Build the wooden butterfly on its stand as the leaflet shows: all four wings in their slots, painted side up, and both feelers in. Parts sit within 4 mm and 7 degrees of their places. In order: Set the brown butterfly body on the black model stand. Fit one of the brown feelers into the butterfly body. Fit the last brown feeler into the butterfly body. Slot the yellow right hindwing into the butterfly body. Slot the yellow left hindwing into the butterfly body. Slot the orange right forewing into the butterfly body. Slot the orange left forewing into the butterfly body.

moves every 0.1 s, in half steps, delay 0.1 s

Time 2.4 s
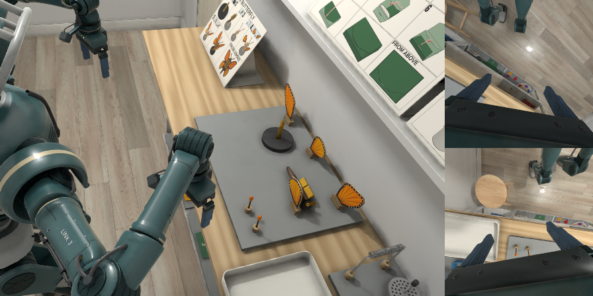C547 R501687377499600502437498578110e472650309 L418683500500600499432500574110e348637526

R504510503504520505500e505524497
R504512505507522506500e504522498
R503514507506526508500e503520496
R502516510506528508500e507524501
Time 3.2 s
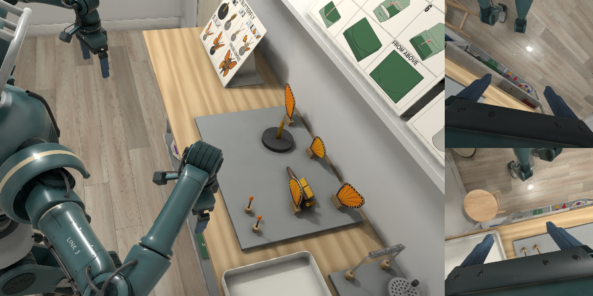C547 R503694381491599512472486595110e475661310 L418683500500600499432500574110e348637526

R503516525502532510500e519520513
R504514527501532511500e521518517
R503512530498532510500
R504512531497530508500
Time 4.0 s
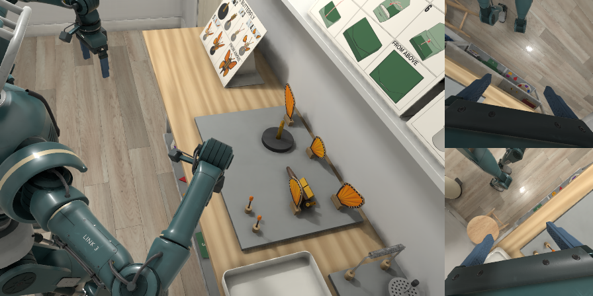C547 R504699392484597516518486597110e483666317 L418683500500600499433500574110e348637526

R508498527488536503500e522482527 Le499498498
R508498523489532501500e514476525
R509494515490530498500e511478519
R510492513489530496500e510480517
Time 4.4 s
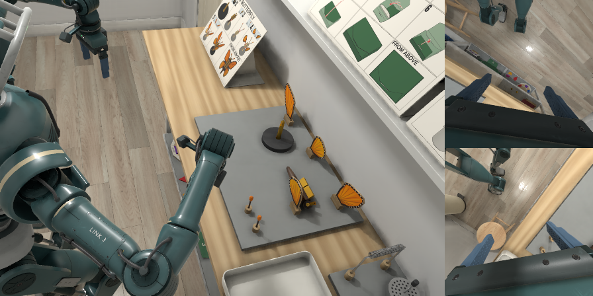C547 R506698398487598512545495589110e488661323 L418683500500600499432500574110e348637526

R513492509489530496500e508474516
R513492505491528495500e504472514
R512490503491526495500e502474510
R513490500490524493500e502476510
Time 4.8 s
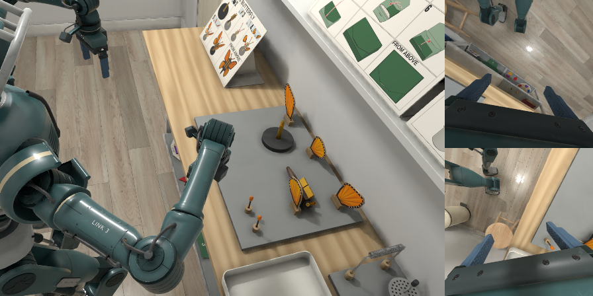C547 R509696400492599507563500577110e489656326 L418683500500600499432500574110e348637526

R513490499492522493500e500480504
R512492497495520494500e497478504
R511492495496518495500e497480504
R509492496496516495500e499488503
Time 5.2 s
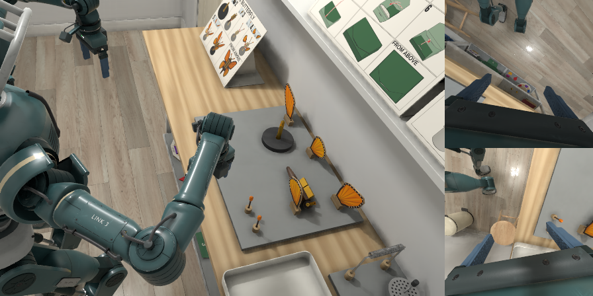C547 R512694399497600502574500567110e489652327 L418683500500600499432500574110e348637526

R505496497496510497500e499490503
R504498498499506498500
R502498499499504498500
hold
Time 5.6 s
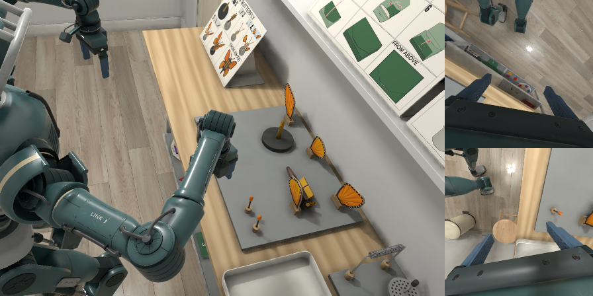C547 R513693399500600500580500560110e489650328 L418683500500600499432500574110e348637526

R500500500
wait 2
B502500499
B508502495
B519505488
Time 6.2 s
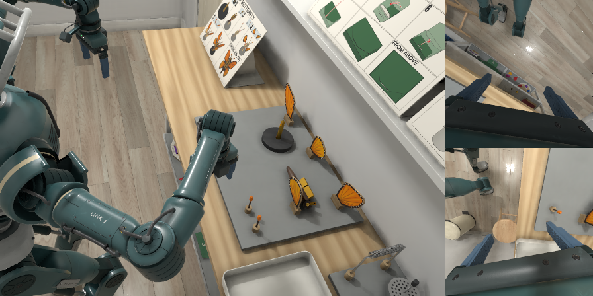C547 R514693399500600500580500559110e489649328 L419682500500600499433500574110e350637527

B531508480
L504502503500500500500 B541510474
B550511469
B556512464
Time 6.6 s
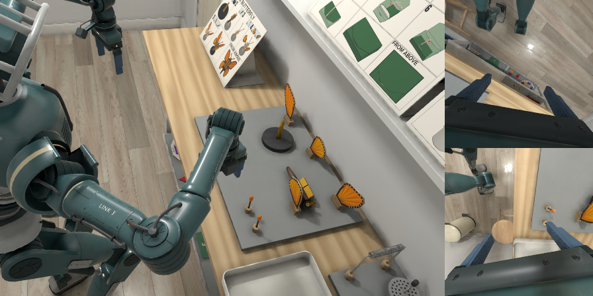C547 R521693402500600500584500554110e494650334 L434683510500600500438500578110e369637543

L501502502 B561513461
B563514460
B563514460
B561513461
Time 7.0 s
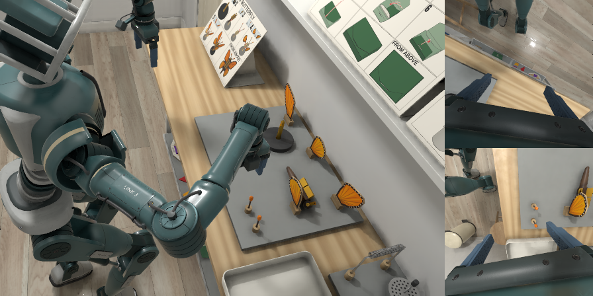C547 R537693407500600500590500544110e501650343 L463683524500600500447500585110e403637565

B557512464
B550511468
B542510473
B533508478
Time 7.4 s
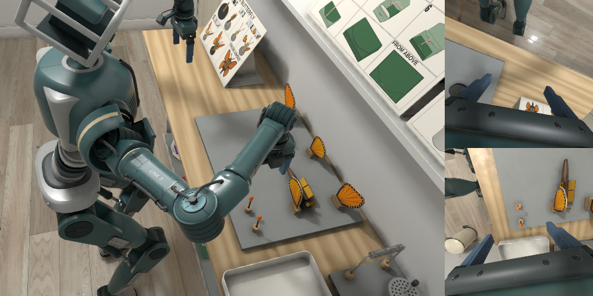C547 R552693410500600500594500534110e509650350 L490683534500600500457500590110e433637580

B523506485
B512503493
hold
hold
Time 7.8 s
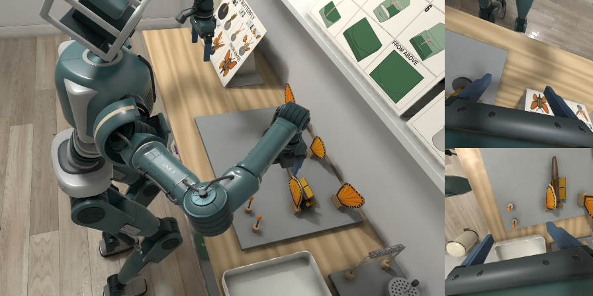C547 R557693411500600500595500530110e511649352 L500683537500600500460500592110e442637584

hold
hold
hold
hold
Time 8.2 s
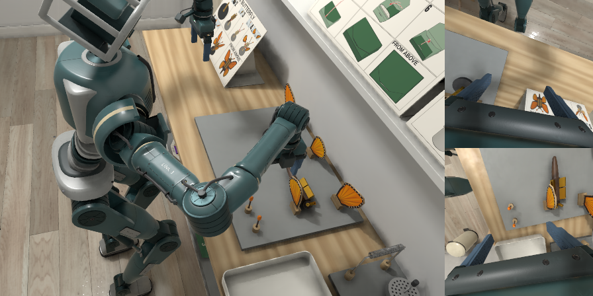C547 R556693410500600500595500530110e511649351 L499683537500600500460500592110e441637584

R501502502500500500460
R509516515497500499460
R521532532492500497460
R535552552487500495500
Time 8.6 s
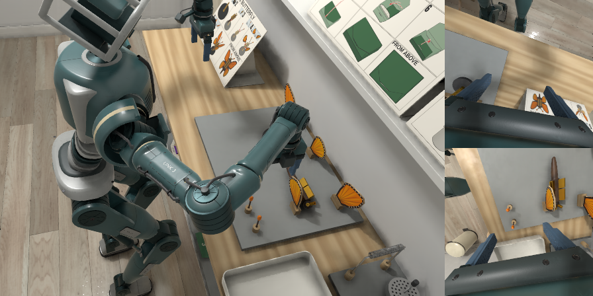C547 R559697414501600497595500531088e514648355 L500683537500600500460500592110e441637584

R546566569484500494500
R551570580484500494500e571490595
R553568586483500492500
R557564588483500492500
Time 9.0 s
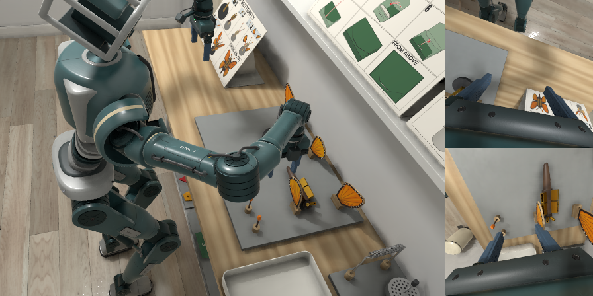C547 R568710428504599486595501531066e525644369 L500683537500600500460500592110e441637584

R560558591481500491500
R564550589478500490500
R561542578478500490500
R549538543483500492500
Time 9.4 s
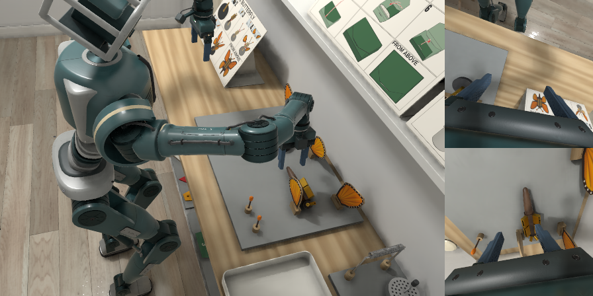C547 R583723449509595469595501531066e539649405 L500683537500600500460500592110e441637584

R531534505490500493500
R516520492
R505506496499500498500
hold
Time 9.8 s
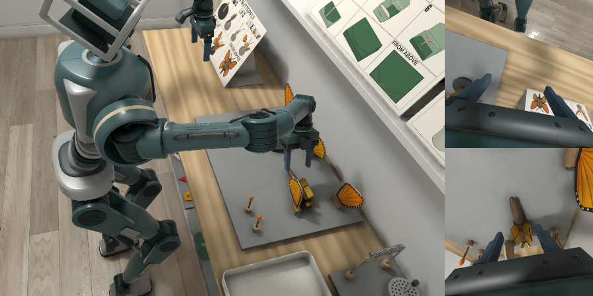C547 R587728449512593465595500530066e540652410 L500683537500600500460500592110e441637584

hold
R504520489500498500500
R507540477
R510546469
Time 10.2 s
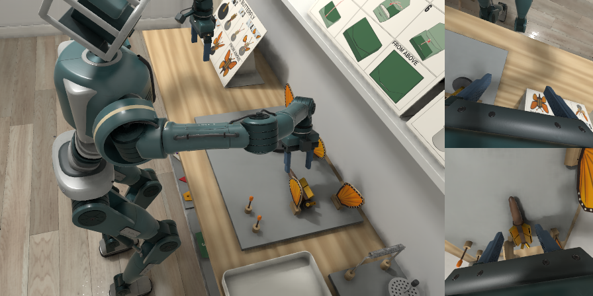C547 R588732447512593464595500531066e540654409 L500683537500600500460500592110e441637584

R511540471
R508532474
R507524481
R505512491
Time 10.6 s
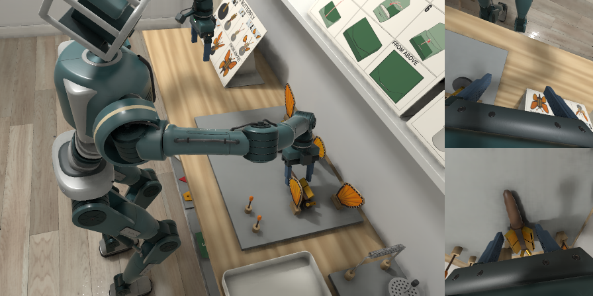C547 R589739442512593464595500531066e541658406 L500683537500600500460500592110e441637584

R501504497
hold
R500500500499500498460
R500500500500500500460
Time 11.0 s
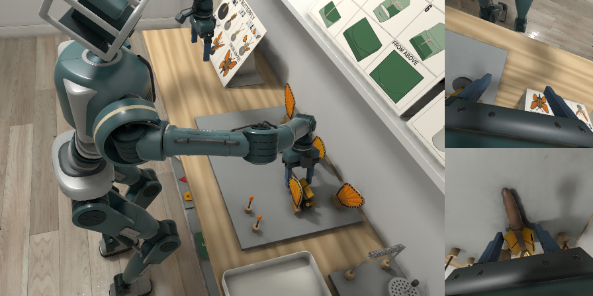C547 R589740441512593464595499531063e541658406 L500683537500600500460500592110e441637584

R500500500500500500460
R500500500500500500460
R500498500500500500490
R500496504500500500490
R497490508500500500490
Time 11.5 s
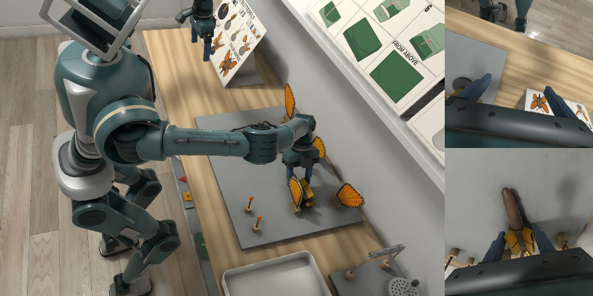C547 R589740441512593464595500531055e541658406 L500683537500600500460500592110e441637584

R495482513
R493476519
R492470521
R492470521
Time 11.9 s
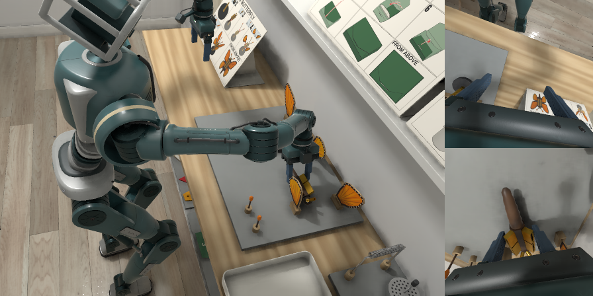C547 R589736444512593464595499531055e541657407 L500683537500600500460500592110e441637584

R495480513
R498494505
hold
R500500500
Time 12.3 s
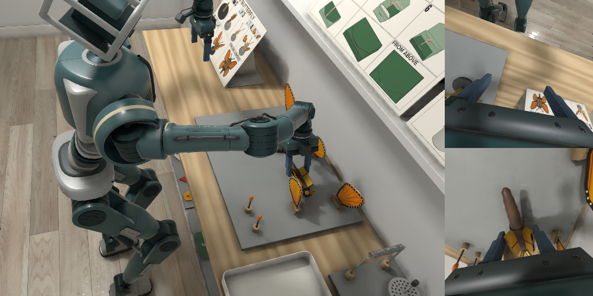C547 R588732447512593464595500531055e540655408 L500683537500600500460500592110e441637584

R501498502500498500500
R498492510501486502500
R493486523504472505500
R487478539508456507500
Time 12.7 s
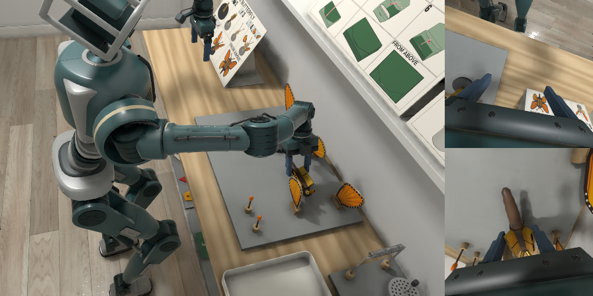C547 R587732448513593465594500535055e540654408 L500683537500600500460500592110e441637584

R484470551508442507500
R484464560507434506500
R482462566507430506500
R480462567508428503500
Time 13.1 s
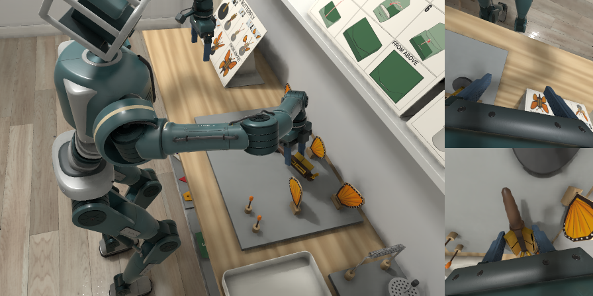C547 R584725460522595479566501575055e540650407 L500683537500600500460500592110e441637584

R482460566506426499500
R482460566502426495500
R480460567501428493500
R480462562500430491500e494480507
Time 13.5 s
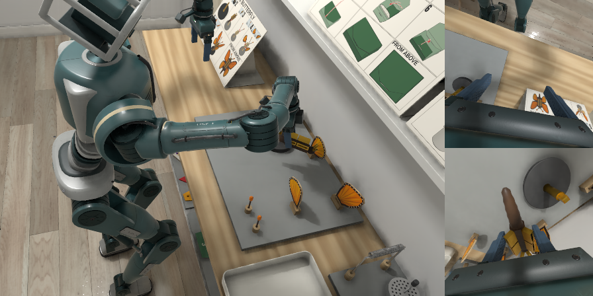C547 R581717473529596495523498597055e539648407 L500683537500600500460500592110e441637584

R484466556499438489500
R489474543499452489500
R493484528500468491500
R495492513500484496500
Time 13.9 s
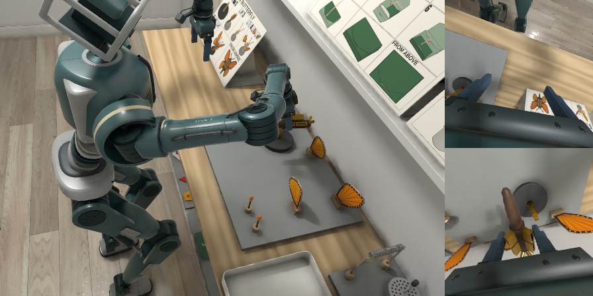C547 R577710485535593509477499597055e538644409 L500683537500600500460500592110e441637584

hold
hold
hold
R491504518500498500500
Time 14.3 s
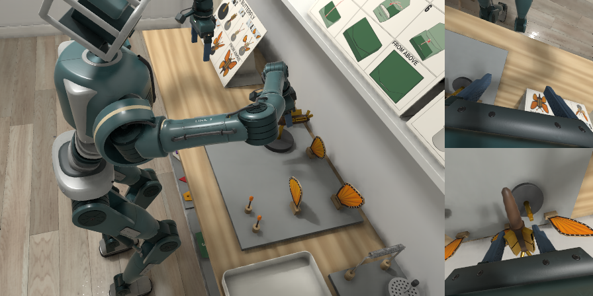C547 R577709487536592512470500595055e538644409 L500683537500600500460500592110e441637584

R483508534
R482514537502496499500
R485518529
R492516515
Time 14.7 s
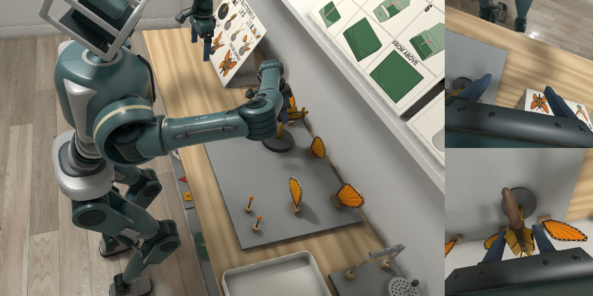C547 R573711494536592513468499595055e538645413 L500683537500600500460500592110e441637584

R496512506
R500510500
R499512498
R499516498
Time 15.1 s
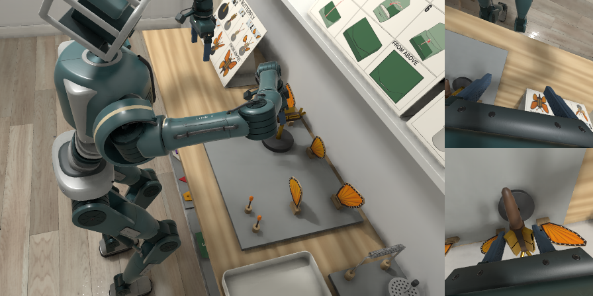C547 R573714495536592513468499595055e539647415 L500683537500600500460500592110e441637584

R500518500
R500516500
R500514500
R500510500
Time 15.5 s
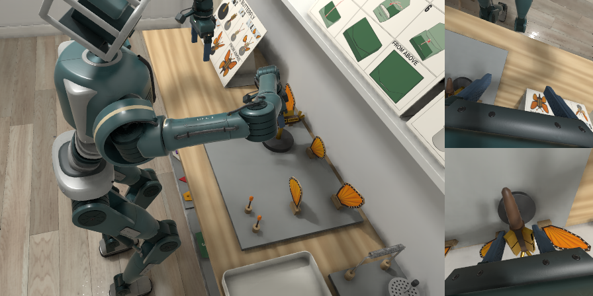C547 R573718495536592513468499595055e539648415 L500683537500600500460500592110e441637584

R500506500
hold
hold
R500502500500500500512
hold
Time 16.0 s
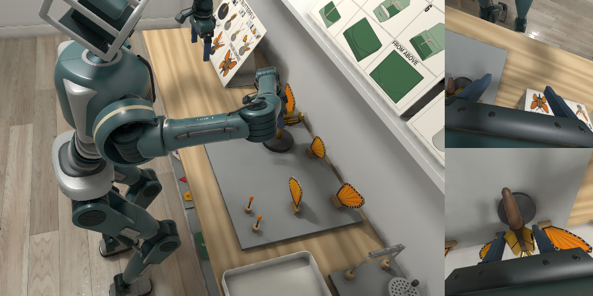C547 R573719495536592513468499595055e539649415 L500683537500600500460500592110e441637584

hold
hold
R500488500
R500468500
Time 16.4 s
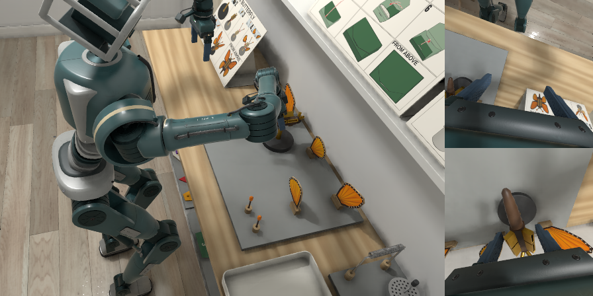C547 R573719495536592513468499595067e539649415 L500683537500600500460500592110e441637584

R497452484497508499500
R491450453495522498500
R488462422493534494500e489460457
R485484397492538493500e488466442
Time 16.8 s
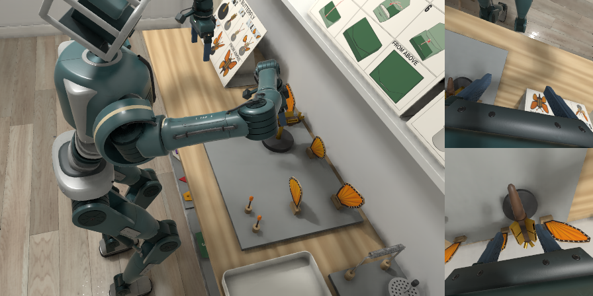C547 R572710490538592509475501597067e538644412 L500683537500600500460500592110e441637584

R482502385492536493474e489478428
R481510379494534492500e487490424
R481510379494534492500e484496424
R479510380494534492500e482500423
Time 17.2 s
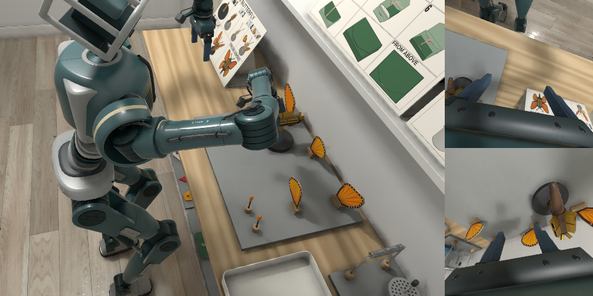C547 R568709466544590494502506600056e535639398 L500683537500600500460500592110e441637584

R480510381495532489500e478502424
R480510381494532487500e476512421
R479510380494532487500e475536413
R479510380494530487500e469546411
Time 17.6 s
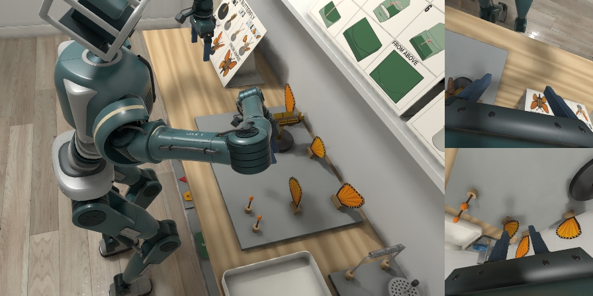C547 R563711440548585480527508596041e530640380 L500683537500600500460500592110e441637584

R481510379495532485500e460540415
R479510380494532483500e453544418
R479514384496532482500e447558419
R482522391495534480500e448562427
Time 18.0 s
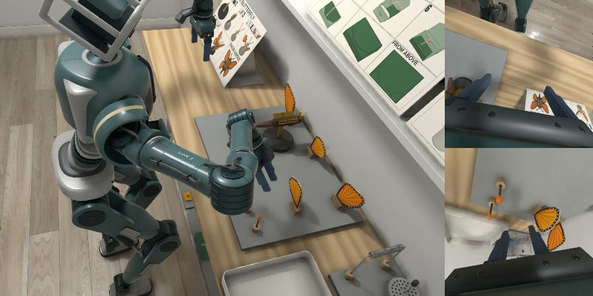C547 R558712414551579466549506587041e521650361 L500683537500600499460500592110e441637584

R486530414496530482500e461552454
R492536455496518486500e486530484
R497532484497508493500e504516503
hold
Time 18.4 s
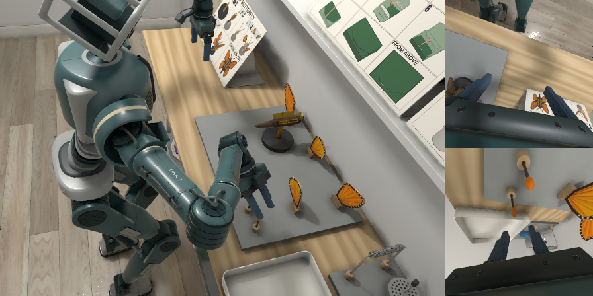C547 R555719397553572454566500575041e512660351 L500683537500600500460500592110e441637584

R499504498500502500500
R500500500
hold
R501512502
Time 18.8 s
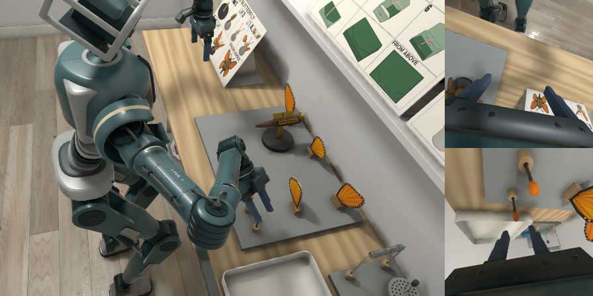C547 R555721396552571453567500574041e513661351 L500683537500600500460500592110e441637584

R497534504
R496544502
R498540501e509514505
R500528500e505512502
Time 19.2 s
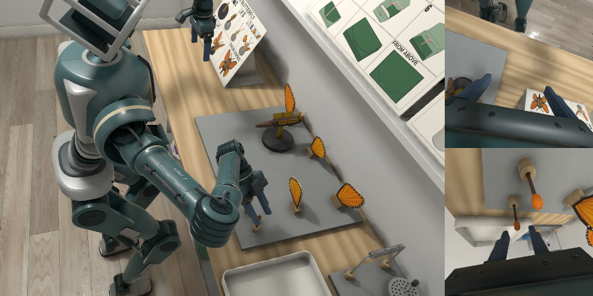C547 R555726397552571453567500574041e515662353 L500683537500600500460500592110e441637584

Re502506499
hold
hold
R500500500500500500460
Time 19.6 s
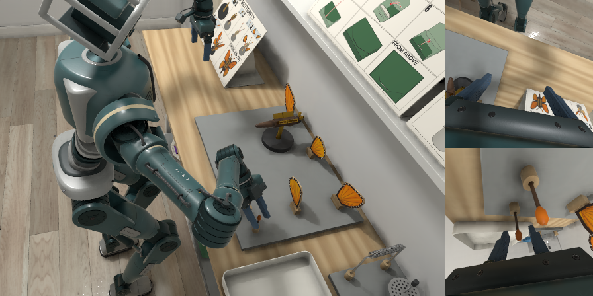C547 R554730397552571453567500574041e516664353 L500683537500600500460500592110e441637584

hold
hold
hold
hold
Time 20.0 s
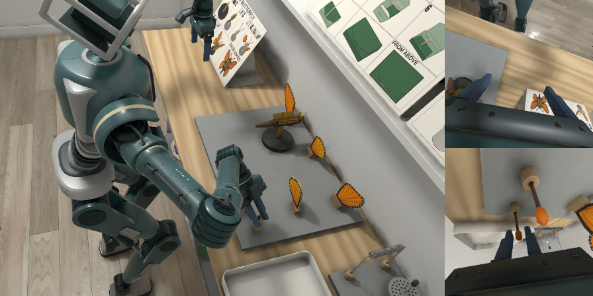C547 R554730397552571453567500574020e516664353 L500683537500600500460500592110e441637584

hold
hold
hold
R500498500
R500492500
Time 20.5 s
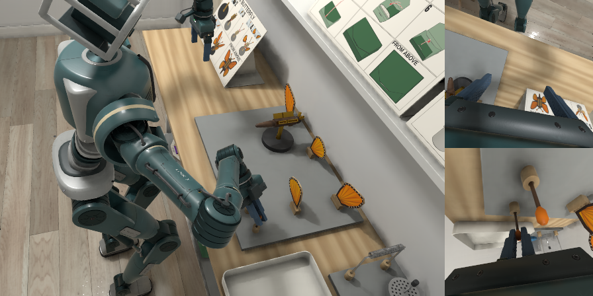C547 R554730397552571453567500574011e516664353 L500683537500600500460500592110e441637584

R500486500
R498478501
R498474501
R500472500
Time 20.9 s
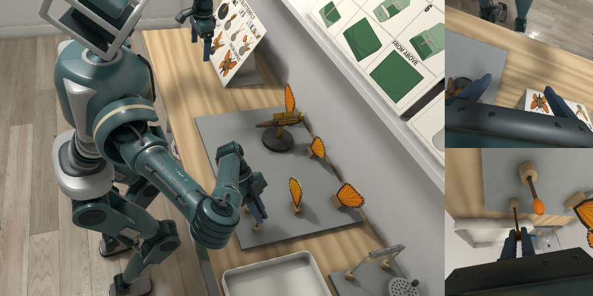C547 R554726397552571453567500574011e515663352 L500683537500600500460500592110e441637584

R502478499
R500488500
hold
R500500500
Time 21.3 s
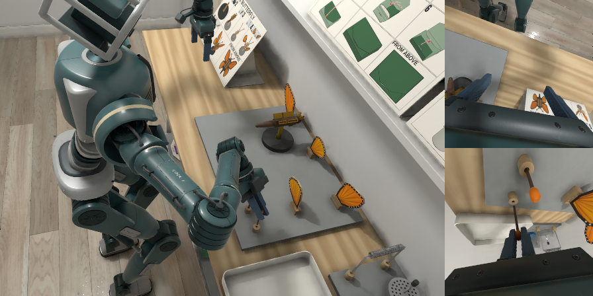C547 R554722397552571453567500574011e514663351 L500683537500600500460500592110e441637584

hold
R507498510503498501500
R519494531504494505500
R533490557507490510500
R548486584510482513500
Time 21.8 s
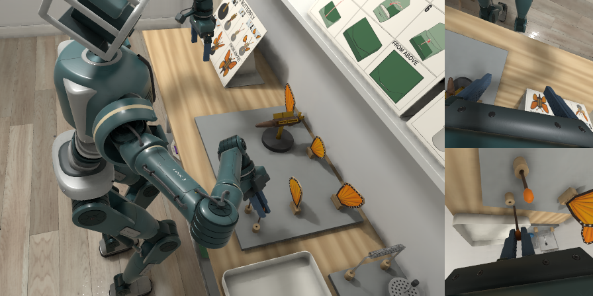C547 R556722400552572455566500575011e516662353 L500683537500600500460500592110e441637584

R560482600514476516500e543468555
R565482606517472518500
R563480607520468519500
R564478609522466518500
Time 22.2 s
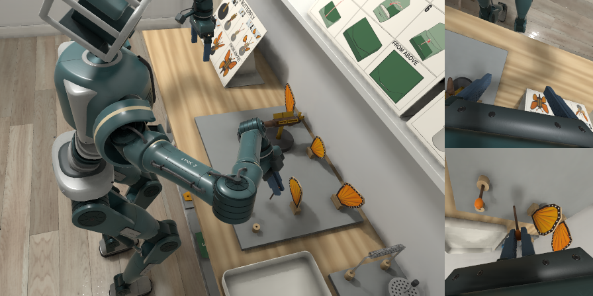C547 R571718423548583473550499587011e527655368 L500683537500600500460500592110e441637584

R566476608524464518500
R565474606523462516500
R563470607524462513500
R562468606526464512500e526498561
